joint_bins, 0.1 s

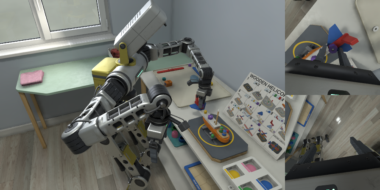R joints 135 82 -106 110 106 -115 30, 331 -399 340, 0 0 -100, 0 -100 0, 110. L joints 92 45 -101 107 88 -80 -131, 426 178 128, 0 0 -100, 22 97 0, 38. Torso joints 390. Base. Camera 476 -904 917, -30 77 -57, 94 34 -4

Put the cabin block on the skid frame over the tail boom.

128 128 128 128 128 128 128 255 134 132 132 131 134 121 127 88 128 128 128 128
